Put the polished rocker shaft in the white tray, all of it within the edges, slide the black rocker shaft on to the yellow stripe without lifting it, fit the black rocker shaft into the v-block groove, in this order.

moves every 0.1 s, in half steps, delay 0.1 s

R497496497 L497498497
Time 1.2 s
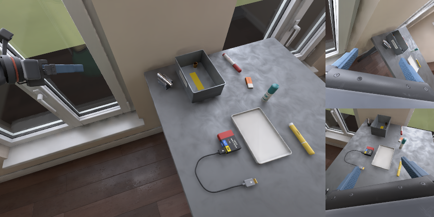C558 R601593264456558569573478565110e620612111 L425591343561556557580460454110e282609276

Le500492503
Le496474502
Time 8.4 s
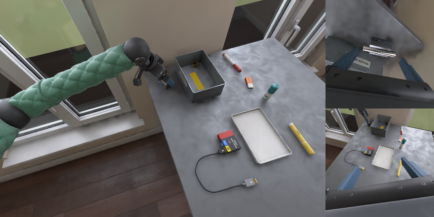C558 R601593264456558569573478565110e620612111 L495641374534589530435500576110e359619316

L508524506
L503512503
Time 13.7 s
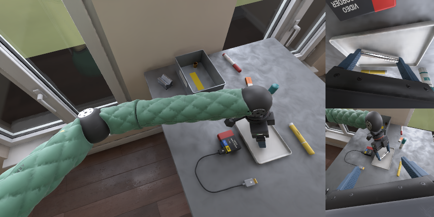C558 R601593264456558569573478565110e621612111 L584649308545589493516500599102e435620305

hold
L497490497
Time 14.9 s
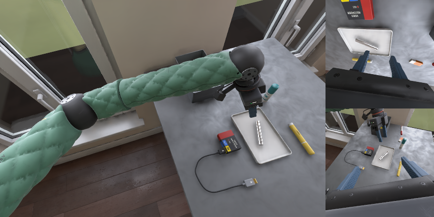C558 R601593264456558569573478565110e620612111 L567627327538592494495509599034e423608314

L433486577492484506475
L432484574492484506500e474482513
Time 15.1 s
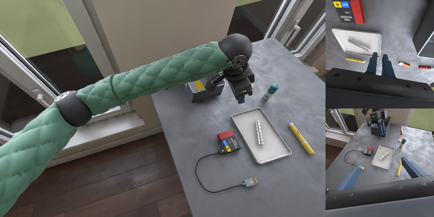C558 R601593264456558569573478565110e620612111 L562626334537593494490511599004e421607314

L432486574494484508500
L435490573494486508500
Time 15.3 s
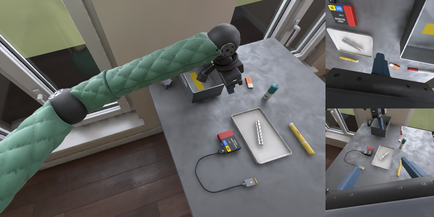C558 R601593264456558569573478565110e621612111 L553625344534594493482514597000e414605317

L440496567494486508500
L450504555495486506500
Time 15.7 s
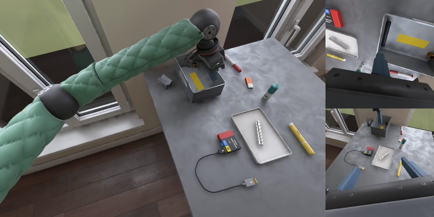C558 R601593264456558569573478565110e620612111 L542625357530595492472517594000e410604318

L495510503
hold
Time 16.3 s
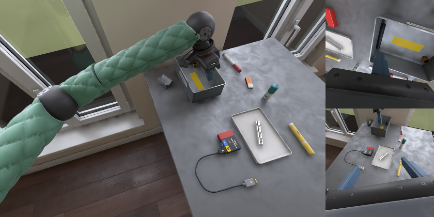C558 R601593264456558569573478565110e620612111 L541633357530595492470517594000e409609317

L503556484
L501540486
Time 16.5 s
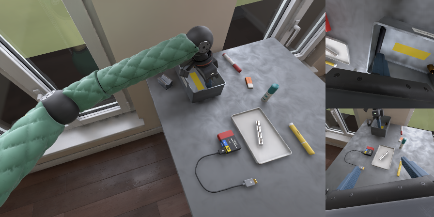C558 R601593264456558569573478565110e620612111 L541639356530595492470517594000e408611317

L499524492
L498512496
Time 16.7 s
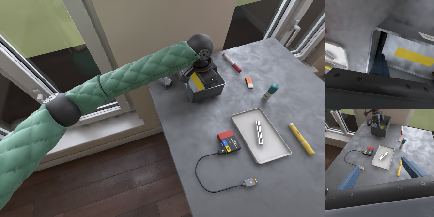C558 R601593264456558569573478565110e620612111 L542645355529595492470517594000e408614316

L498506499
L498502499
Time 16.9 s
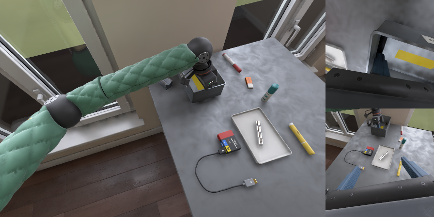C558 R601593264456558569573478565110e620612111 L542646354529595492470517594000e408615316

L496500502
L490498518
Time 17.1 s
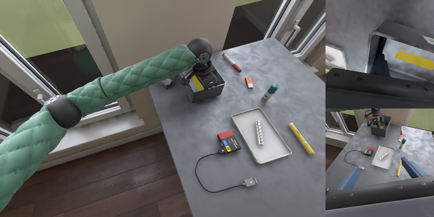C558 R601593264456558569573478565110e620612111 L542647354529595492470517594000e408615316

L485496534
L488488531
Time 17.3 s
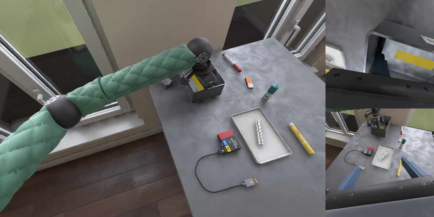C558 R601593264456558569573478565110e620612111 L541647357529595492470517594000e408615316

L490482518502500501527
L496484505506500505500
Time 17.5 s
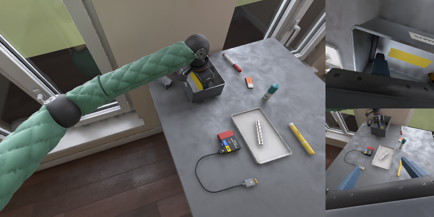C558 R601593264456558569573478565110e620612111 L540646360529595491470518594000e408613316

L500488497511500509500
L499492494509500508500
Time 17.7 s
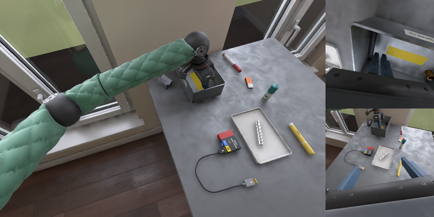C558 R601593264456558569573478565110e620612111 L540645361527596494470514594027e409611317

L497496497
hold
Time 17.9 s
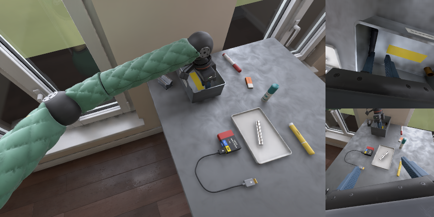C558 R601593264456558569573478565110e620612111 L540645360525597497469511595027e409611317

hold
hold
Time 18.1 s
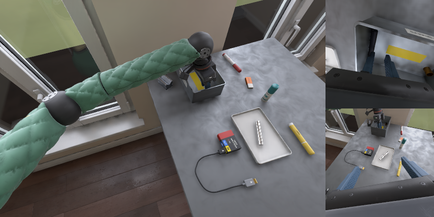C558 R601593264456558569573478565110e621612111 L540645361525597497469511595027e409611317

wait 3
L500496497
hold
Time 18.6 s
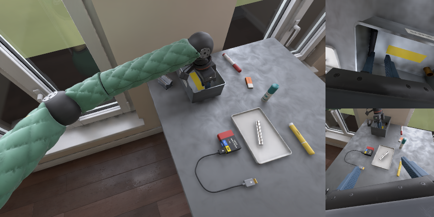C558 R601593264456558569573478565110e620612111 L540645361525597497470511595027e409611317

hold
hold
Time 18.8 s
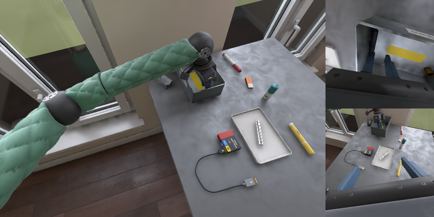C558 R601593264456558569573478565110e620612111 L540645360525597497470511595027e410611317

L498498490497500497473
L498498483495500493500
L497498482494500492500
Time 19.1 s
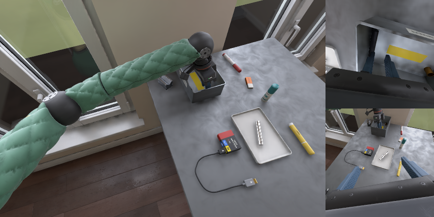C558 R601593264456558569573478565110e620612111 L540645359526597496470512594013e409612317

L497496485492500494500
hold
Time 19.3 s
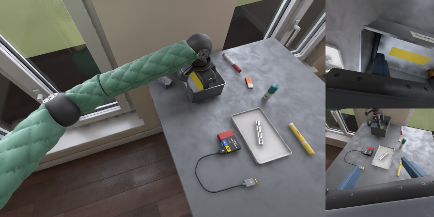C558 R601593264456558569573478565110e620612111 L540645358528596494470515594000e408613317

L499496494
L499500492e510498498
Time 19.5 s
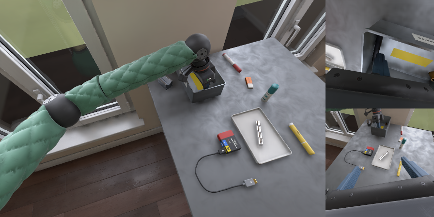C558 R601593264456558569573478565110e620612111 L540645357529595492470517594000e408614316

L500502487
L501502486
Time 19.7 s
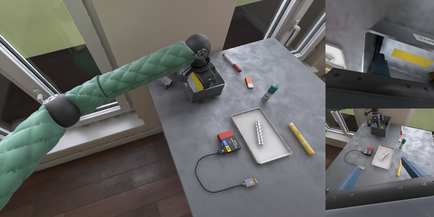C558 R601593264456558569573478565110e620612111 L541645356529595492470517594000e407614316

L503502487
L502504491
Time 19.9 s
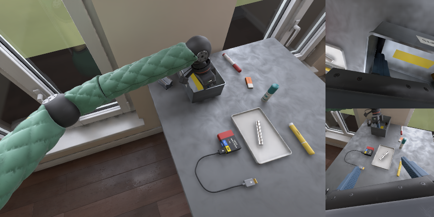C558 R601593264456558569573478565110e620612111 L541646355529595492470517594000e407614316

L498506496
hold
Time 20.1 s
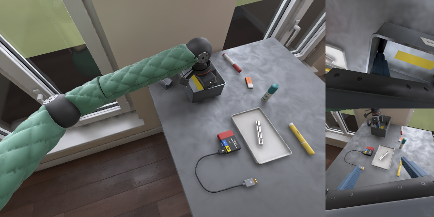C558 R601593264456558569573478565110e620612111 L541647354529595492470517594000e407615316

L496502502
L492502519
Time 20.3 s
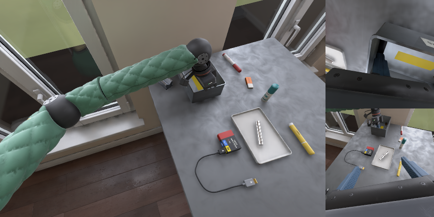C558 R601593264456558569573478565110e620612111 L541647354529595492470517594000e407615316

L487500535
L486492533
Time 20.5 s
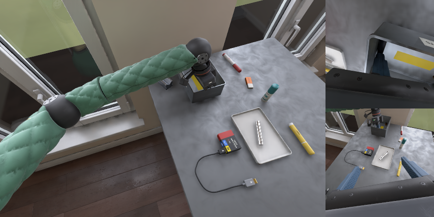C558 R601593264456558569573478565110e621612111 L540647357529595492470517594000e407614316

L490484518501500498527
L495482506507500503500
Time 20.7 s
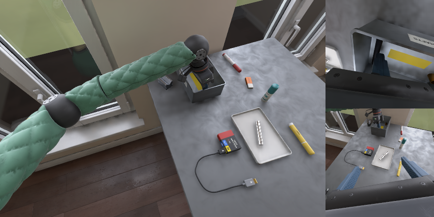C558 R601593264456558569573478565110e620612111 L539647360529595492470517594000e407614317

L498488499512502510500
hold
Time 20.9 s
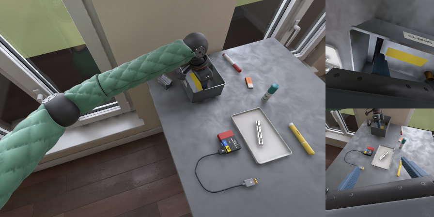C558 R601593264456558569573478565110e620612111 L539645361527596495470514595012e408612317

L497496497
L496498499
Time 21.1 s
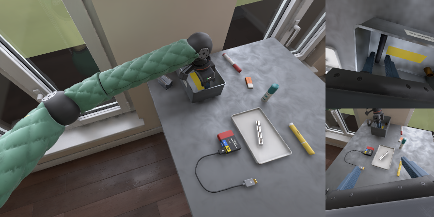C558 R601593264456558569573478565110e620612111 L539645360525597497471511595027e408611317

hold
L497496497502500501500
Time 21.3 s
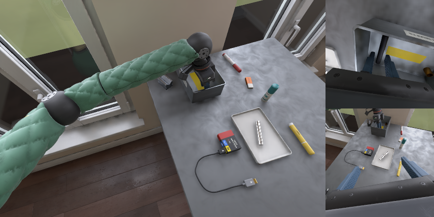C558 R601593264456558569573478565110e621612111 L539645360525597497471511595027e408611317

hold
L498496499500500500500
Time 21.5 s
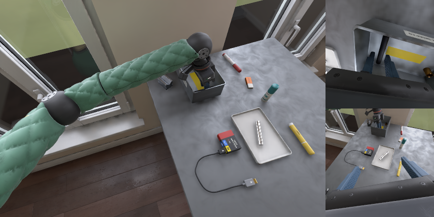C558 R601593264456558569573478565110e620612111 L539645360524597497471510595027e408611317

hold
hold
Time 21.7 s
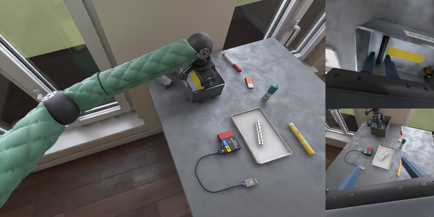C558 R601593264456558569573478565110e620612111 L539645360524597497471510595027e409611317

hold
hold
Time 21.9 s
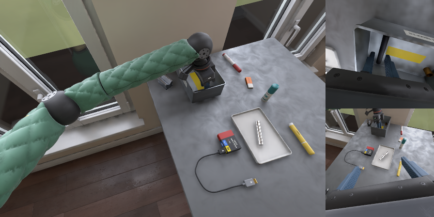C558 R601593264456558569573478565110e620612111 L539645360524597497471510595027e409611317

L494512498499500502500
L490528500499498504492
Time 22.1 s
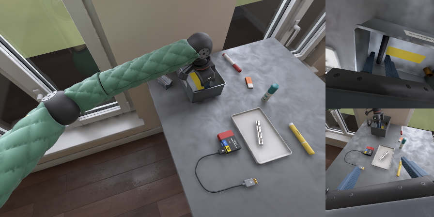C558 R601593264456558569573478565110e620612111 L539646360524597497470511595027e409611317

L489526507504490508500
L490510512508482509500
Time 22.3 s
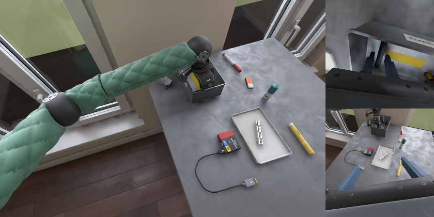C558 R601593264456558569573478565110e620612111 L538650361521598498467509594019e409612317

L491500514506472508500e518486500
L491498514501464506500
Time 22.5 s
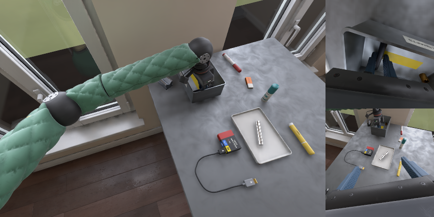C558 R601593264456558569573478565110e620612111 L537650363518598502458506591019e409611317

L491496514500462503500
L493496512499460502500
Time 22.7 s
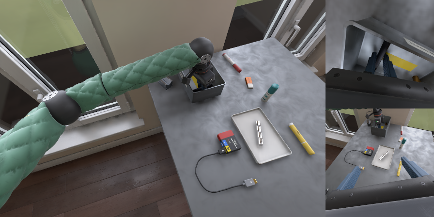C558 R601593264456558569573478565110e620612111 L537650364516599505446505584019e410610317

L493496512497460500500
L493496512497462500500
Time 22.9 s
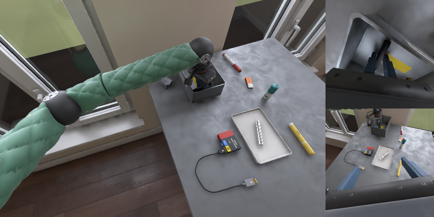C558 R601593264456558569573478565110e620612111 L536650366515599506434506575019e410611317

L494498511497462500500
L494498511497462500500
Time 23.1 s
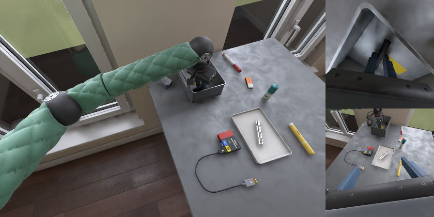C558 R601593264456558569573478565110e620612111 L536650367514599507426506567019e410611317

L494496511497460500500
L494496511497460500500e522496495
